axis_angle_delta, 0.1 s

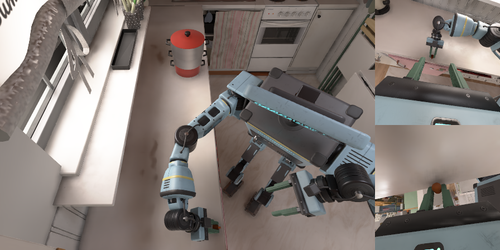R 550 4 22, -48 52 -70, -73 -68 0, 20. L 438 101 316, 49 -52 -70, -73 -68 0, 60. Base. Camera 752 36 971, -43 -39 -81, -67 74 0

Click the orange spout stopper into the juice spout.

right position: 0.1 -0.1 3.4; rotation: 0.04 -0.06 -1.00 0.8; gripper: 0.0
left position: 0.0 0.0 0.0
base: 0.0 0.0 0.0
